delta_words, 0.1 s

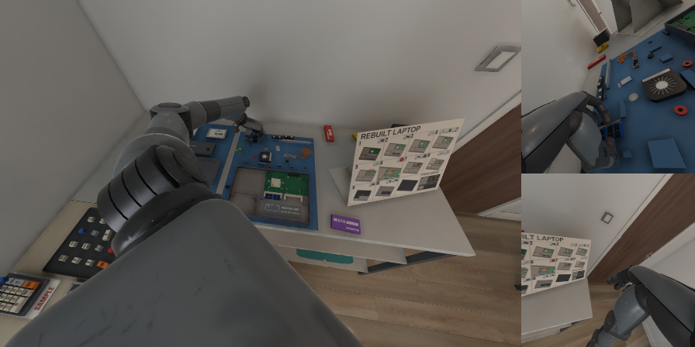R 555 232 108, 0 100 0, 74 0 68, 96, tips 17 -13 122, 29 106 123, 6 107 125, -18 107 121. L -25 649 679, 2 100 1, -96 2 -27, 13, tips 17 -25 108, 26 -64 109, 6 -44 70, -13 -40 63. Base. Head 48 55. Camera 661, 0 82 58, 100 0 0

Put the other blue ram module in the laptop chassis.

R near 1 tipaway 0 L up 11 near 1 tipaway 0 close 13t500497499i499506498m500500500r500499499 B500500500 E500500
